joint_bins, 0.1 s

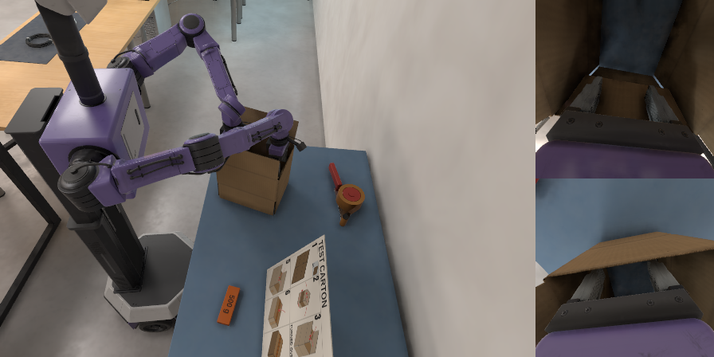R joints 100 -9 56 48 91 85 51, 602 37 171, 9 -6 -99, -43 -90 2, 76. L joints 114 36 56 116 78 77 24, 430 119 172, 1 0 -100, -43 -90 -1, 76. Torso joints 796. Base. Camera 419 -774 1054, 11 64 -76, 99 -11 6

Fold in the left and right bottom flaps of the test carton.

128 128 128 128 128 128 128 205 128 128 128 128 128 128 128 206 128 128 128 128
